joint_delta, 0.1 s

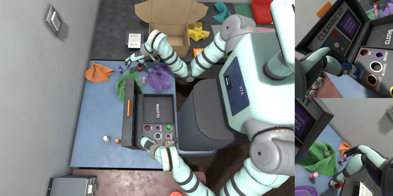R joints 28 -6 12 124 44 -136 43, 468 -222 152, 0 0 -100, 100 0 0, 81, tips 13 -10 103, 18 89 104, 3 90 105. L joints 19 39 -18 127 70 -95 45, 413 168 101, -3 -8 -100, -86 50 -2, 11, tips 13 -27 105, 18 -51 105, 3 -51 105. Torso joints 267. Base. Camera 429 262 870, -2 -39 -92, -100 1 2

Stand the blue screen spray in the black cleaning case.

L491496497494487513486489t502484495i499510497m500505498
